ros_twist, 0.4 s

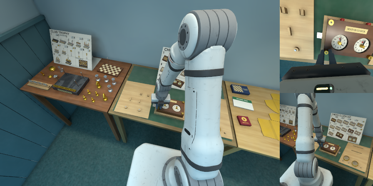R 437 132 65, 0 -1 -100, 17 -99 1, 14. Base. Camera -3 166 764, 60 13 -79, 21 -98 0

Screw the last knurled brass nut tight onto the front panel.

twist: {linear: {x: 0.000, y: -0.001, z: -0.008}, angular: {x: 0.00, y: 0.00, z: -1.80}}
gripper: {position: 0.007}
cmd_vel: {linear: {x: 0.000, y: 0.000}, angular: {z: 0.000}}
